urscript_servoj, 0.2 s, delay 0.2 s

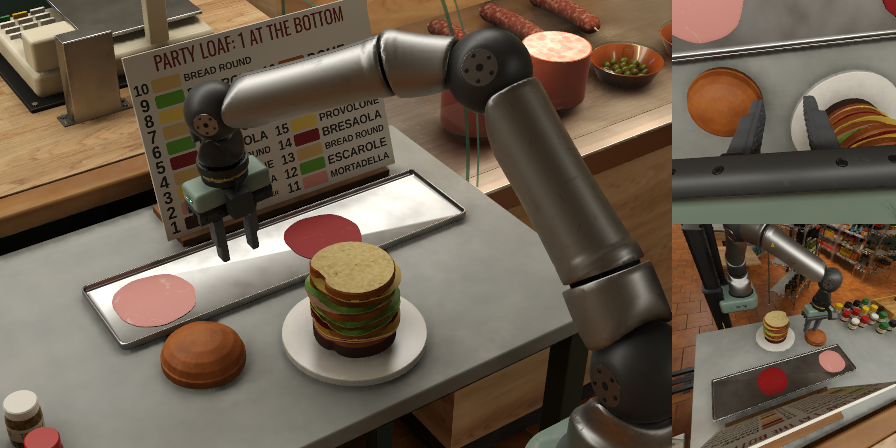R joints 94 45 47 80 -37 73 48, 266 -544 140, -9 1 -100, -100 0 9, 35. Torso joints 512. Camera 820 605 1070, -43 -69 -58, -84 53 -1
servoj([1.6355, 0.7908, 0.8141, 1.3928, -0.6462, 1.2751, 0.8309])
rq_move(173)
set_torso([0.512])

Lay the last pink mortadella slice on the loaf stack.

servoj([1.4951, 1.0436, 0.7618, 1.0266, -0.6935, 1.3154, 0.7484])
